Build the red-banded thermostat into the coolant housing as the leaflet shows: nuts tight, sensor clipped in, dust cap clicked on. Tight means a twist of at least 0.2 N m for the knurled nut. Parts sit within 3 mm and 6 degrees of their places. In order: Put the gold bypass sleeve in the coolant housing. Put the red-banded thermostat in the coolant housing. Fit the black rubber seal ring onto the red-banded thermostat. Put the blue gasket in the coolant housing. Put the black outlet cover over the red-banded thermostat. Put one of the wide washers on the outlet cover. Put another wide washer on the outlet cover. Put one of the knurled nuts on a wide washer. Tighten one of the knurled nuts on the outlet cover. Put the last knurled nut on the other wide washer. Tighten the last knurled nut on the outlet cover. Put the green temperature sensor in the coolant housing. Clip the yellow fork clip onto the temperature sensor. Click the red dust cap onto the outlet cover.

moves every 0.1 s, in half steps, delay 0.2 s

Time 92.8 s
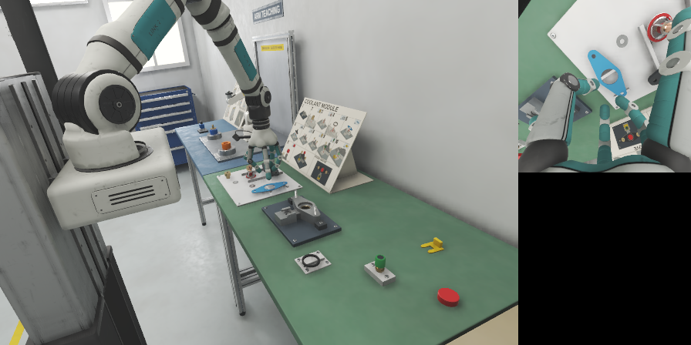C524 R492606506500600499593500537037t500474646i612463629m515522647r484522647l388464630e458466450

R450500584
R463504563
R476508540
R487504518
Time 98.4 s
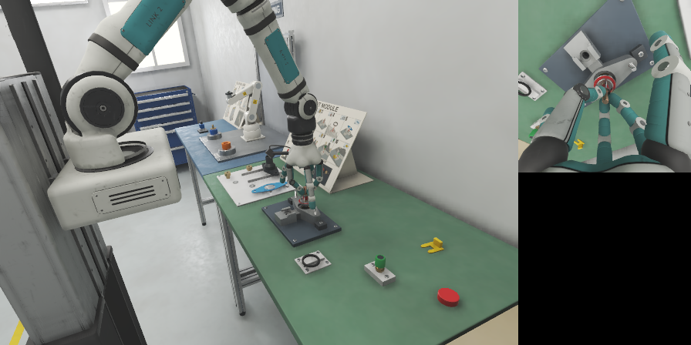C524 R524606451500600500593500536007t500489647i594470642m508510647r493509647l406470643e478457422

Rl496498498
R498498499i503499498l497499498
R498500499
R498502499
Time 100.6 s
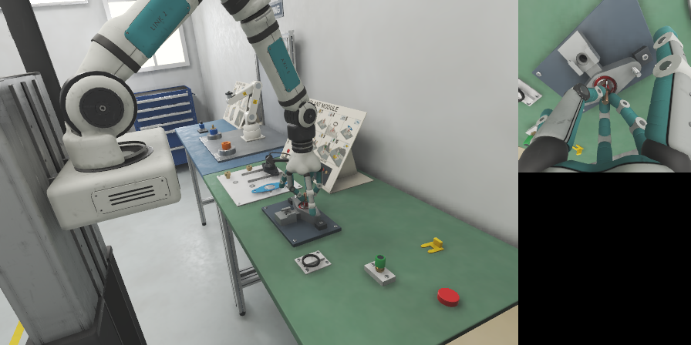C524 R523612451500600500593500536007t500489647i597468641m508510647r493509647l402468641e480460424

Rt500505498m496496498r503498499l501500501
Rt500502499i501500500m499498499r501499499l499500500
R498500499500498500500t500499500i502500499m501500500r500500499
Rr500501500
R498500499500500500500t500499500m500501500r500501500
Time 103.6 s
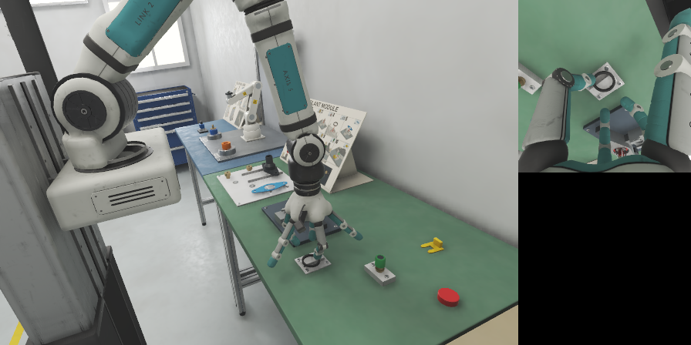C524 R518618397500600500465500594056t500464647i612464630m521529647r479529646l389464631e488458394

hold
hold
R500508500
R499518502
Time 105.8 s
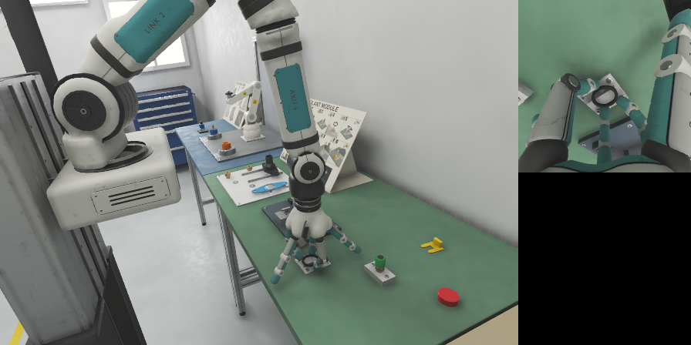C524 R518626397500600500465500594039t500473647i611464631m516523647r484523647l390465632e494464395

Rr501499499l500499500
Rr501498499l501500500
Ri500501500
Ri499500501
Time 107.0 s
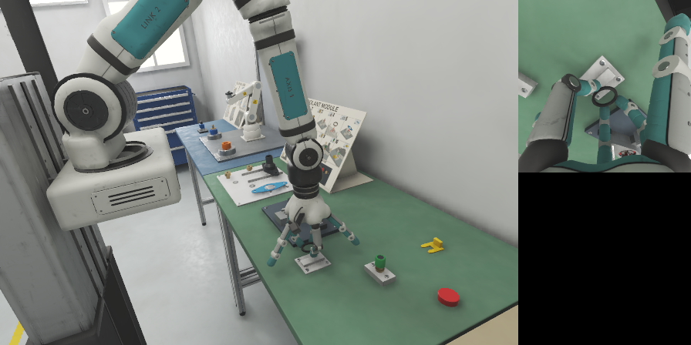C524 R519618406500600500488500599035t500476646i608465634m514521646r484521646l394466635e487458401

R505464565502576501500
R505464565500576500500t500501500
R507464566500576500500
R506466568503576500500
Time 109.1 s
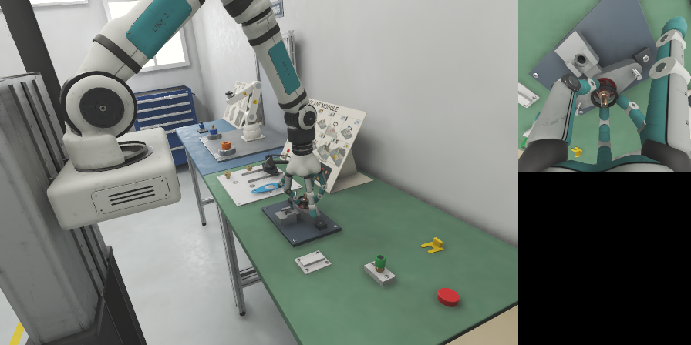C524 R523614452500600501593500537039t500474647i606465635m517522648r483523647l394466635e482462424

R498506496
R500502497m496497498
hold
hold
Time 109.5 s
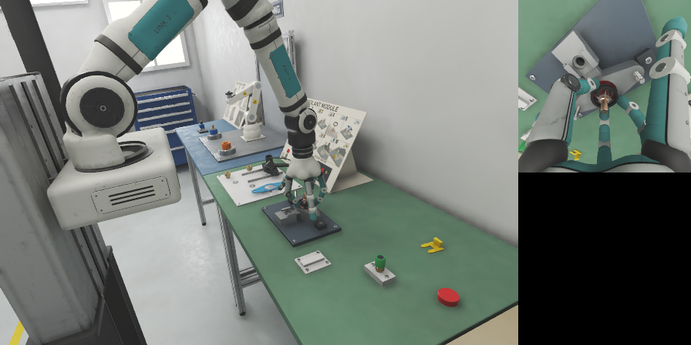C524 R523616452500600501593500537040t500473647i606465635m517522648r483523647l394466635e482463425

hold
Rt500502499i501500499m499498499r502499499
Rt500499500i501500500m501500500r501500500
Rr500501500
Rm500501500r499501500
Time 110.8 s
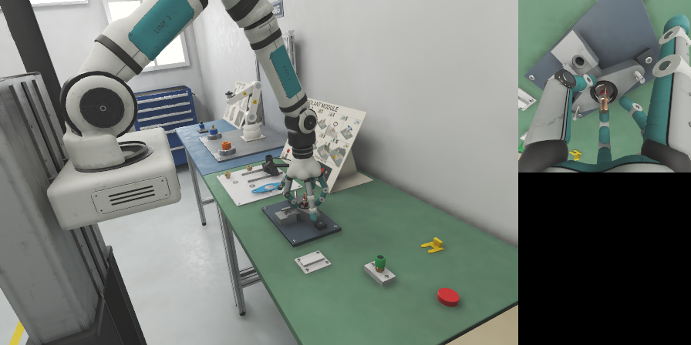C524 R523616452500600501593500537053t500466647i609464632m520528647r479528647l391464633e482463425

R492458509500496500500t500492500m505506500r496506500
R479460537500478500500t500490500m506508500r494508500l496499496
R464474567500458500500t500493500l496499496
R457488579500442500500
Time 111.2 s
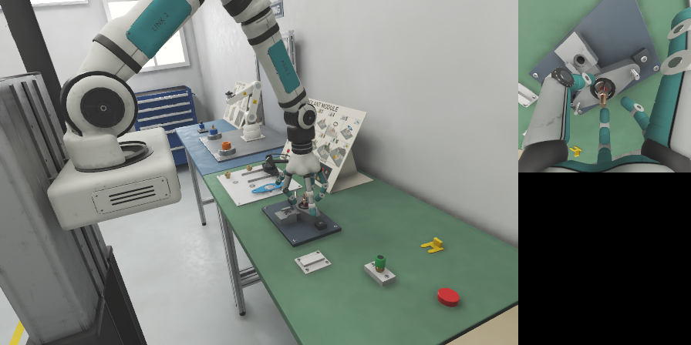C524 R522610454500600501592500540063t500460647i612463629m523532647r477532646l392464633e478459425

R461498577500432500500
R463502568500428500500
R464504564500426500500
R465504562502426501500
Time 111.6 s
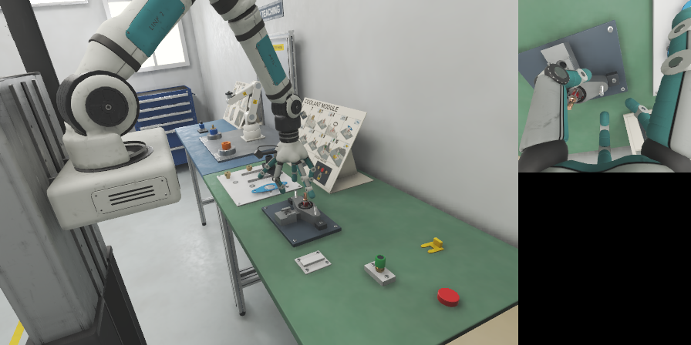C524 R514609471500600500565500576074t500455647i612463629m527536647r474536647l391465633e472460434

R467504564502426501500
R464506564500428500500
R463510566501428498500
R462512573503430500500
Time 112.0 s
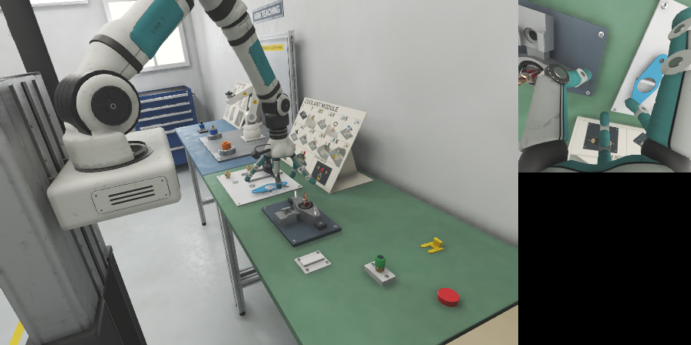C524 R506610485500600500515500599074t500455647i612463629m527536647r474536647l391465633e468464441

R462516573502438501500
R469524555500462500500
R481526531501484498500
R492516512
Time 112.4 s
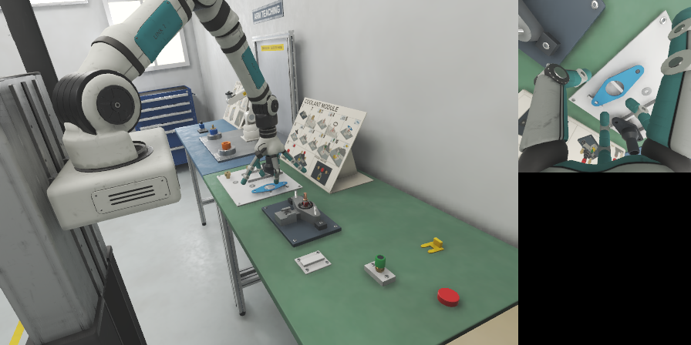C524 R498614500500600500467500594074t500455647i612463629m527536647r474536647l391465633e464470450

hold
hold
hold
R497510497
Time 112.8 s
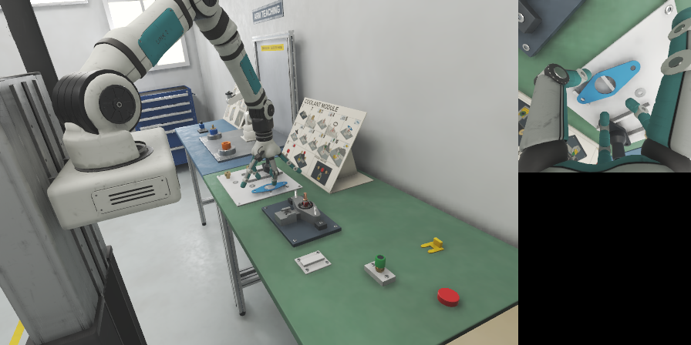C524 R497617503500600500463500593074t500455647i612463629m527536647r473536647l392465633e464472451

R496522499
R497528497499500502500
R498528499
R498526499
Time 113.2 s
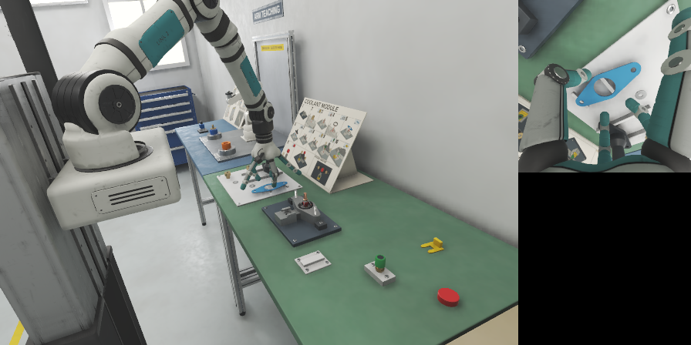C524 R496620503500600500464500593074t500455647i612463629m527536647r473536647l392465633e465475453

R497520497
R500508497
hold
hold
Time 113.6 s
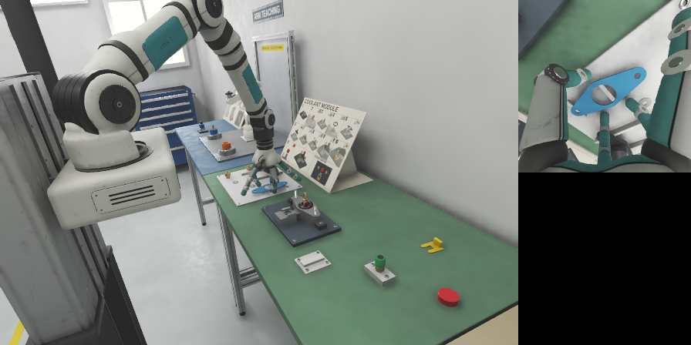C524 R496626503500600500464500593074t500455647i612463629m527536647r474536647l392465633e466478455

hold
Rt500504500m498497500r502497500l496499496
Rt500505500m497496500r503496500
Rt500505500m497496500r503496500
Rt500505500m497496500r503496500
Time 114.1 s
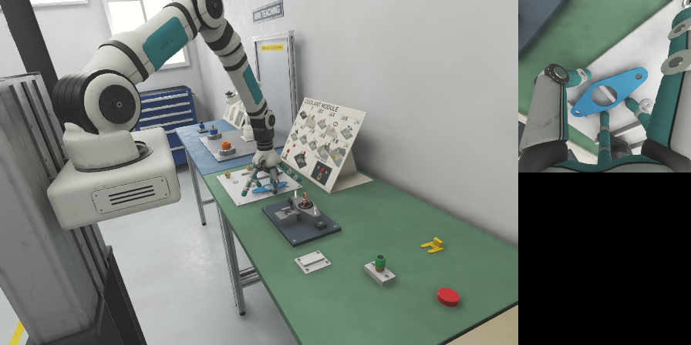C524 R496626503500600500464500593071t500457647i612463629m526535647r474535647l391465633e466478455

Rt500505500m497496500r503496500
Rt500505500m497496500r503496500
Rt500505500m497496500r503496500
Rt500502499m499499499r501499499
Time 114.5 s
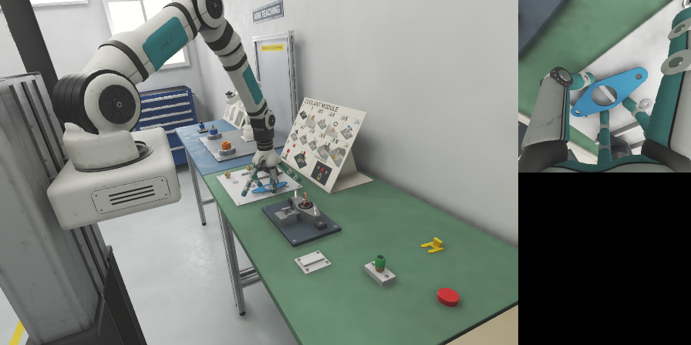C524 R496626503500600500464500593059t500463647i612463629m522531647r478531647l391465633e466478455

Rt500505497i497501503m497496498r502497498l498499498
Rt500506497i495502505r503496498l501500501
Ri494502505l503501503
Ri494502505m498496499l504501503
Ri494502505r502495499l504501503
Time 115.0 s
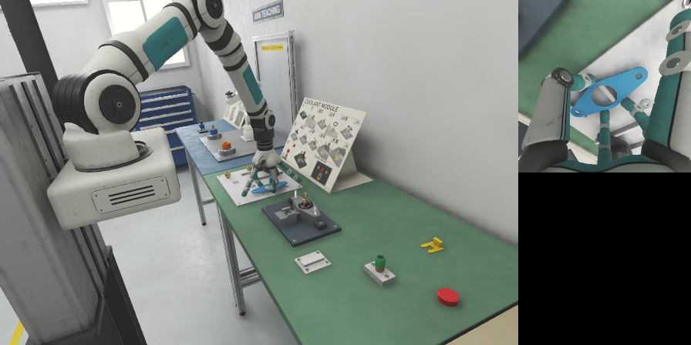C524 R496626503500600500464500593057t500464646i609464632m521530646r479530646l393465634e466478455

Ri494502505l503501502
Ri494502504l504501503
R500486497
R501464496l503501502
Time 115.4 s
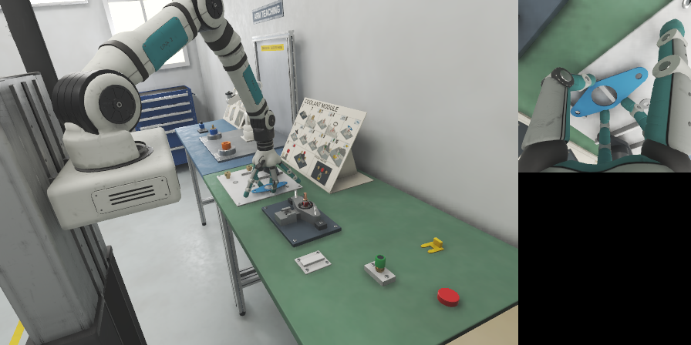C524 R496626503500600500464500593057t500464646i602467638m521530646r479530646l397466638e466478455

R515448479501512498500i496501502l501501500
R539442454501534498500
R556450437502554501500i495502502l502501501
R561462431502568501500i497501502l505502503
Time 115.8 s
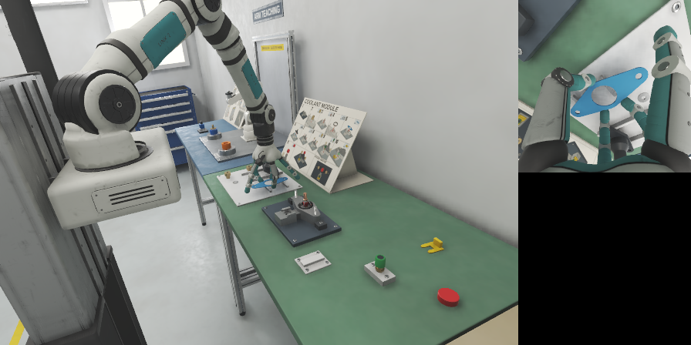C524 R499618501500600500470500595057t500464646i597468641m521530646r479530646l401468640e466471449

R557474430499576502500
R550476432497578500500
R541478430498578499500
R534476426500578500500
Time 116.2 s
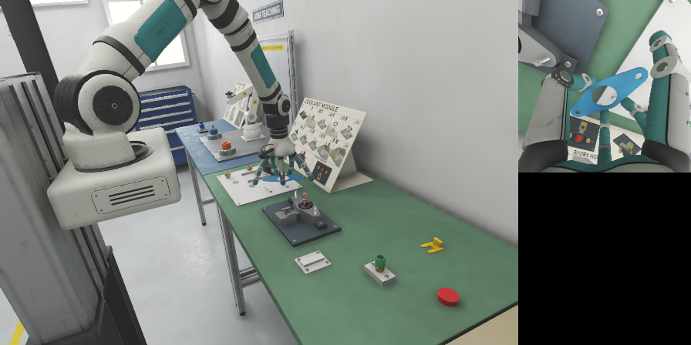C524 R512611486499600501522500598057t500464646i594469643m521530646r479530646l405469642e472465439

R528476421500578500500
R523476414500578500500
R518484408500572500500
R517496402500560500500
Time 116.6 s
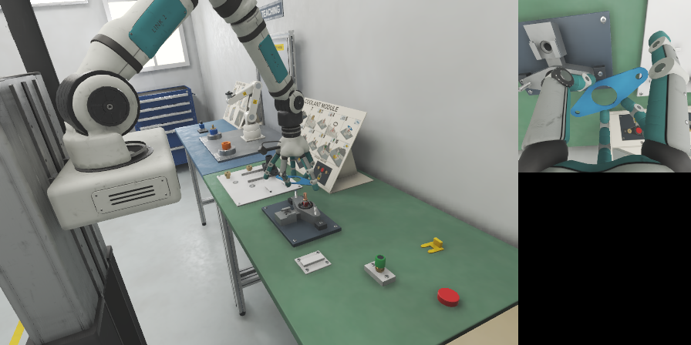C524 R519606470500600501573500569057t500464646i594470643m521530646r479530646l405470643e475459430

R513514419499540502500
R508530454497518500500
R501532483498504499500
R498516496
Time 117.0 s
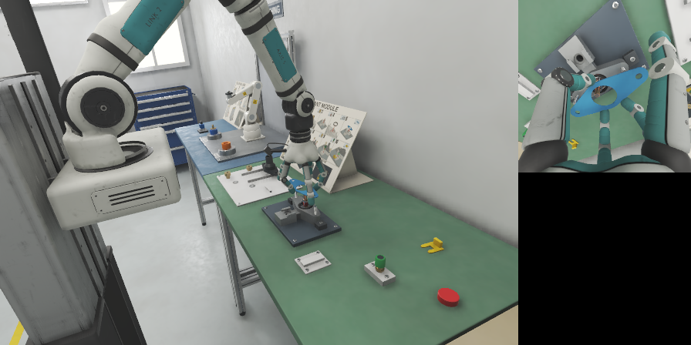C524 R523607453499600501593500536057t500464646i594470643m521530646r479530646l405470643e479458423

hold
hold
hold
R500500497
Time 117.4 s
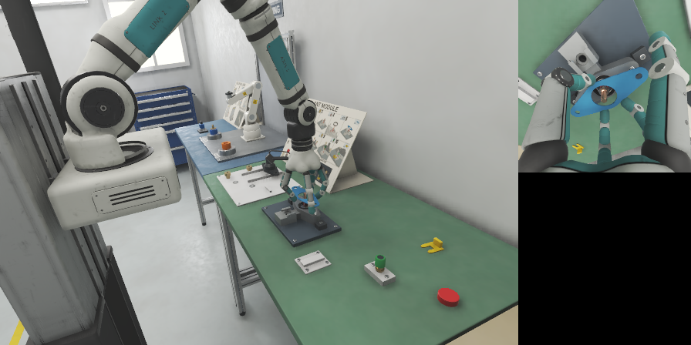C524 R523610452500600500593500536057t500464646i594470643m521530646r479530646l405470643e480459423

R500502497
R500504497
R500506497t500505499m499495499l501500501
R500510497
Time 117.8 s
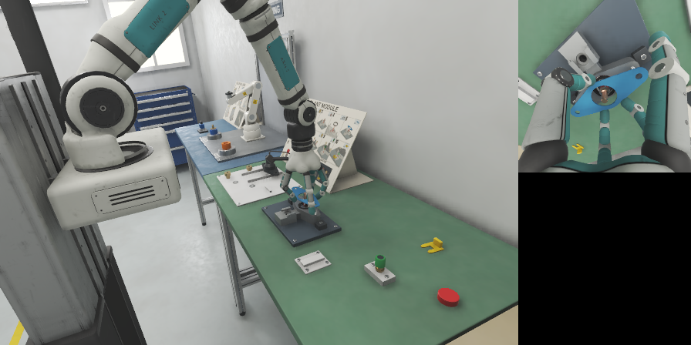C524 R523611452500600500593500536057t500464646i594470643m521530646r479530646l405470643e480460424

R500510497
R498510499
R498508499m498496499r501495499l499499499
R498508499
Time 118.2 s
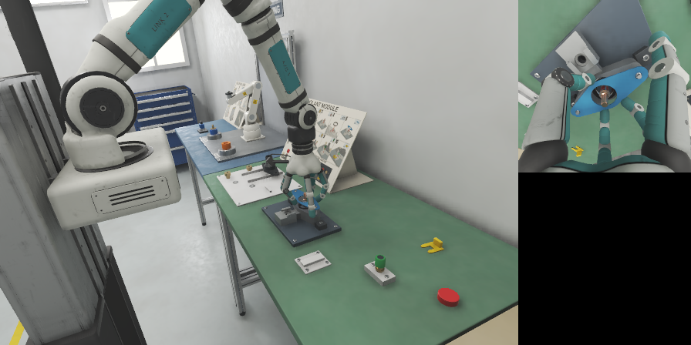C524 R523614452500600500593500536056t500464647i594470643m522529646r479529646l406470643e481462424

R498510496
R498510496t500506498l501500500
R500510497
R498510499
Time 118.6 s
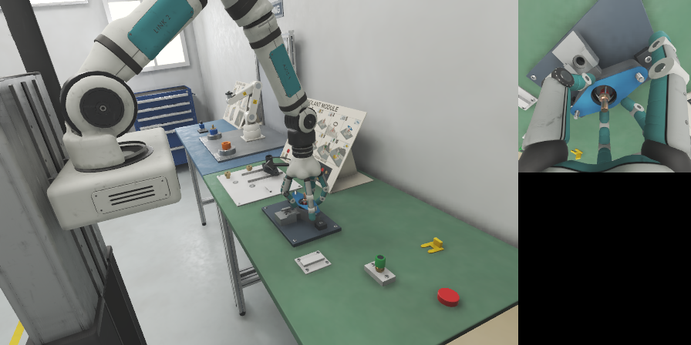C524 R523616452500600500593500536056t500464647i594470643m522529646r478529646l406469643e482463425

R498510499
R498506499
R498502496
hold
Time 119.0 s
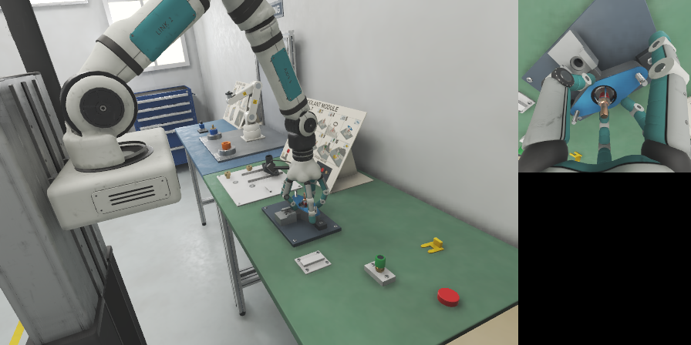C524 R523618452500600500593500536056t500464646i594470643m522529646r478529646l407469643e483465426

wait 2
Rt500503499m499498499r501498499
R498500499500498500500t500499500m500499500r500499500
Rm500501500r499500500
R497498497500500500500t500499500m501501500r499501500
Rt500499500
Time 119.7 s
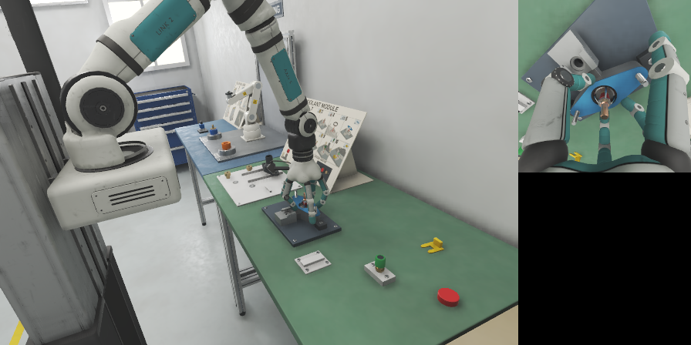C524 R523618452500600500593500537058t500463647i594470643m522529647r478530647l407469643e484465426

R500498497m501501500r499501500
R500498497t500498500m502502500r498502500
hold
R498494499i506498496m501501500r499501500l494498496
R498474499t500499500i512496492l488496493
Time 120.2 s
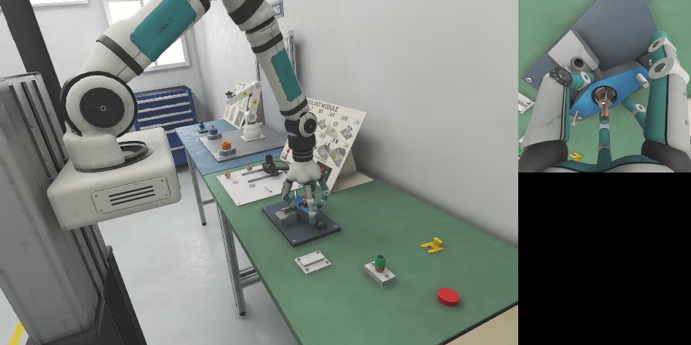C524 R523618452500600500593500536064t500461647i594470643m524532647r476532647l407469643e483465426

R496452505i513496491l487496492
R490442533i512496491l488497491
R480444570i508497493
R474460599i506498495
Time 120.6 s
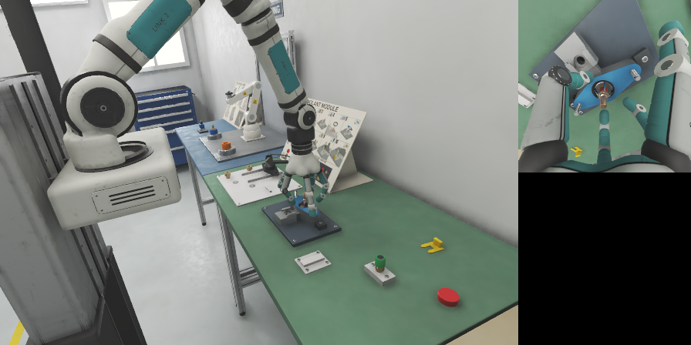C524 R522610455500600500593500536065t500460647i607465634m524532647r476533647l393465634e479460425

R470478613l496499496
R469490618l494498494
R469492618
R468492615l494497494
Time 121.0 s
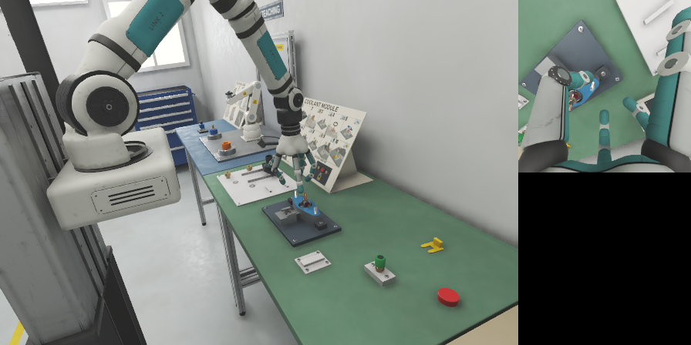C524 R516604479500600500593500536065t500460647i613463629m524532647r476533647l392465634e472461435

R467492616l496498496
R467494616
R467494616l497499497
R469494618
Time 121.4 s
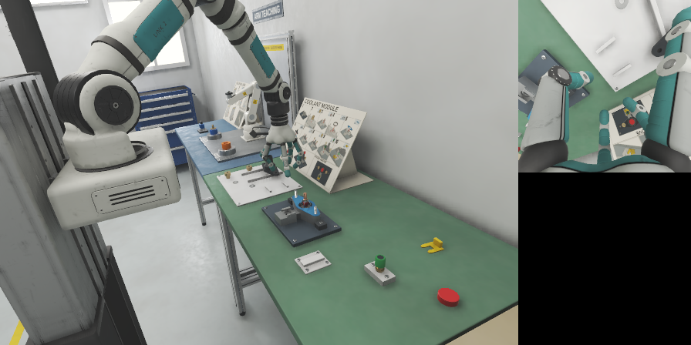C524 R509603504500600499593500536065t500460647i613463629m524532647r476533647l390464631e467468446

R468494615
R469496610
R471498602
R478502576
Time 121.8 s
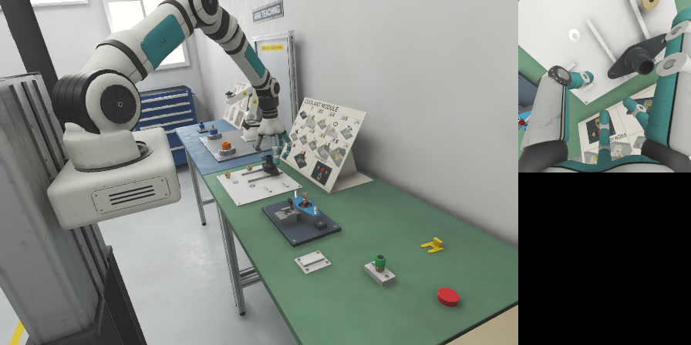C524 R502603530500600499593500536065t500460647i613463629m524532647r476533647l389464631e462480457

R486506548
R493504523
hold
hold
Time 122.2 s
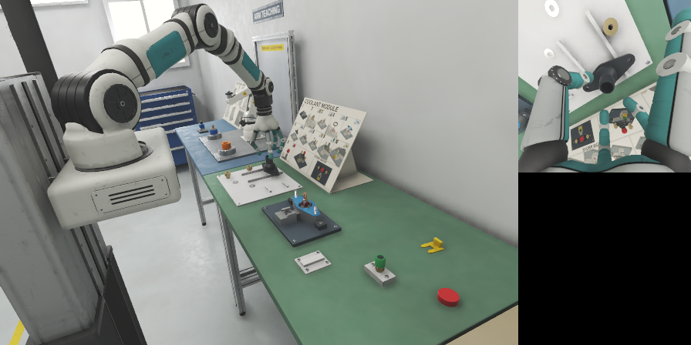C524 R499604542500600500593500536065t500460647i613463629m524532647r476533647l389464631e460489463

hold
R497508497t500504500m497497500r503497500l498500498
R498520499t500507500m495494500r505494500
R498526499t500505500m497496500r503496500
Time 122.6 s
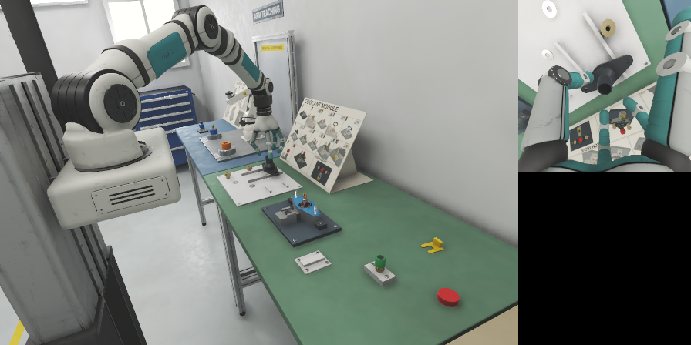C524 R499605542500600500593500536063t500460647i613463629m524532647r476532647l389464631e460489463

R498526499t500505500m497496500r503496500
R497524497t500501500m499499500r501499500
R498516496t500504499i499501501m497497499r503497499l499499498
R500506497t500501500i500500499m499499500r501499500l497499497
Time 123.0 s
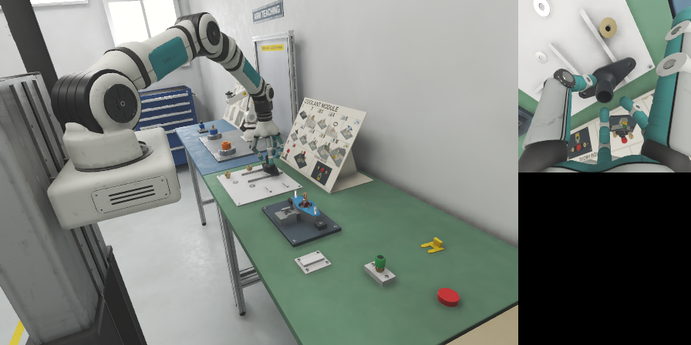C524 R499611543500600500593500536051t500467647i613463629m520527647r480527647l390465632e461494464

Ri501500499
Rt500503499i499500501m498497499r502497499l497499498
Rt500501500i501500499m499499500r501499500l497499497
Rt500501500i499500500m499499500r501499500
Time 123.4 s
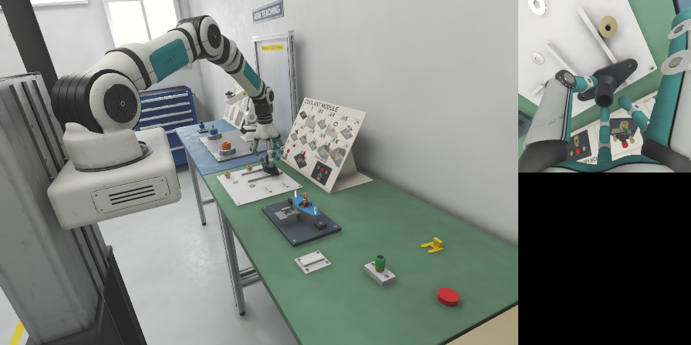C524 R499612543500600500593500536047t500469646i613463629m518526646r481526646l390464632e461494465

Ri501500499l498499498
Rt500503500m498497500r502497500
Rt500504500m498496500r502496500
Rt500504500m497496500r503496500
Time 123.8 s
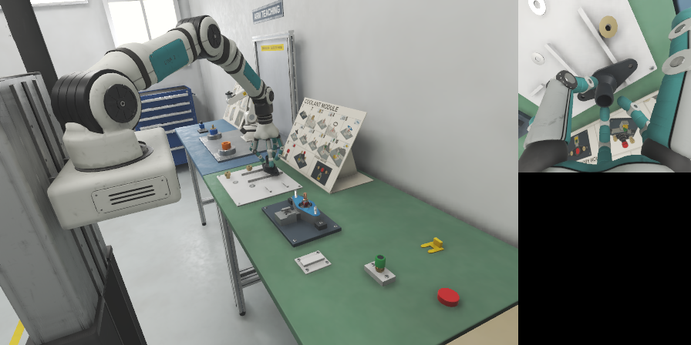C524 R499612543500600500593500536043t500470646i613464629m517524646r483524646l387463629e461494464

Rt500504500m497496500r503496500
Rt500504500m497496500r503496500
Rt500504500m497496500r503496500
Rt500504500m497496500r503496500
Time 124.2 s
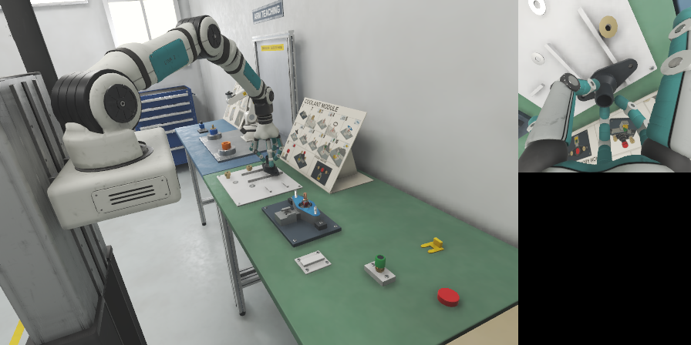C524 R499612543500600500593500536032t500476646i613464629m514519647r486519647l387463629e461494464

Rt500504500m497496500r503496500
Rt500501500m499499500r501499500
Rt500504497i498500502m497496497r503496497l502501502
Rt500508495i495501505m495493495r505494495l505502505
Rt500511495i494502505m494492495r506492495l506502505
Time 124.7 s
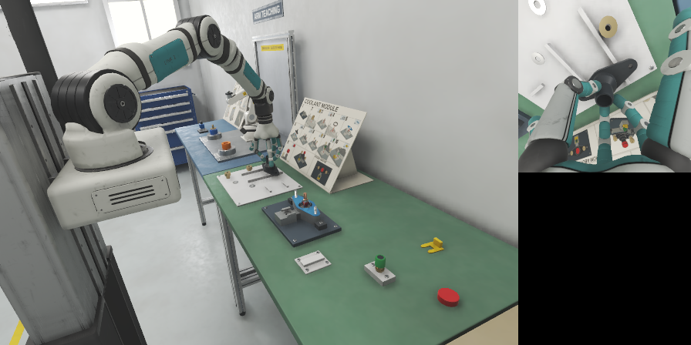C524 R499612543500600500593500536026t500478647i613464629m512517647r488517647l387463629e461494464

Rt500510495i494502505l506502505
Ri494502505r505493496l506502505
Ri494502505l506502505
Ri494502505l506502505
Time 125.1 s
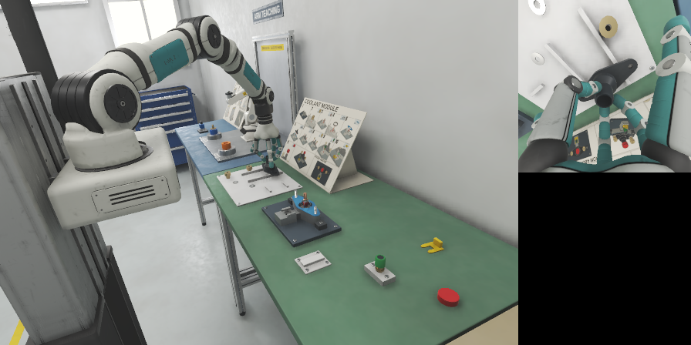C524 R499612543500600500593500536025t500479646i606466635m512516646r488516646l394466635e461494464

Ri494502504
R498494496
R500480487
R504462474i497501502
